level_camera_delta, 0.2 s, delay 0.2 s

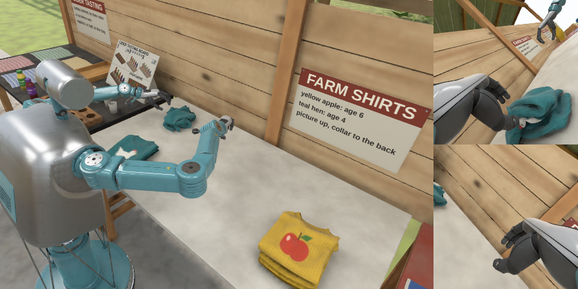R 77 754 1102, 21 88 42, 40 -47 79, 36, tips 15 22 124, 21 72 125, 4 73 125. L -251 812 1426, 64 76 3, -76 64 -4, 41, tips 15 -19 124, 21 -75 126, 4 -74 125. Base. Camera 906, 3 60 80, 100 -4 0

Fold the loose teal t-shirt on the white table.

R500500500500500500499t500500500i500499500m500501500 L510511504500500500480t500486498i500513498m500510499 B500500500
